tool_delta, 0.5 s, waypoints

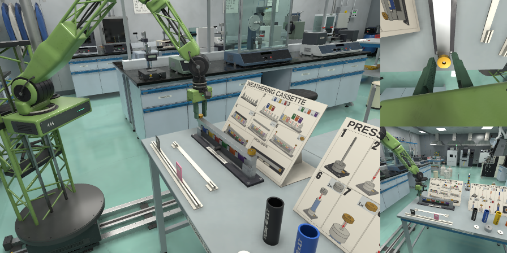R 33 413 1051, 0 100 0, -79 0 -61, 36. Base. Camera 519, -2 40 92, 100 4 0

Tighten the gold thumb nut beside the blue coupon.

R500500500500500500464 B500500500
